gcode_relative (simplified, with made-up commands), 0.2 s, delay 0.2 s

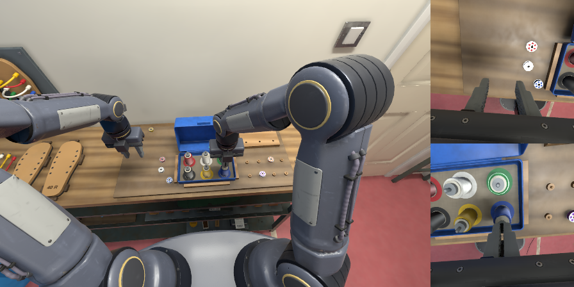R 409 -68 101, 0 0 -100, 0 -100 0, 4. L 443 258 144, 0 0 -100, 0 -100 0, 40. Base. Head -4 53. Camera 47 -4 716, 59 -4 -80, -7 -100 0

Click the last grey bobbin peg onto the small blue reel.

T1 G91 G1 X0.0 Y0.1 Z-7.1 A0.0 B0.0 C0.0 S0.1
T2 G91 G1 X-0.4 Y0.1 Z0.2
